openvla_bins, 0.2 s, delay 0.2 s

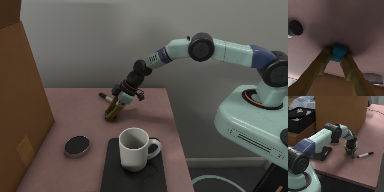R -134 69 696, -58 75 32, 25 54 -80, 20. Camera 464, 3 -83 -55

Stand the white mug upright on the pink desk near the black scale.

127 125 120 128 133 130 0
